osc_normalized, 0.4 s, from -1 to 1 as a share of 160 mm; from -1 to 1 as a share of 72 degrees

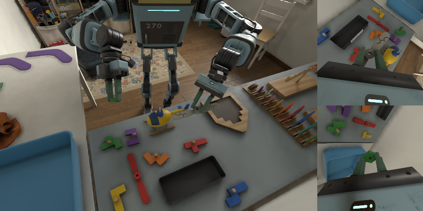R 712 -214 274, 77 4 -64, 34 82 46, 29. L 718 98 208, 52 -49 -70, -69 -72 -1, 29. Base. Camera 1078 -90 686, -62 6 -78, 6 100 2

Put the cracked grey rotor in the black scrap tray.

[0.000, 0.000, 0.000, 0.000, 0.000, 0.000, 0.66, 0.000, 0.000, 0.000, 0.000, 0.000, 0.000, 0.69, 0.430, -0.131, 0.015]
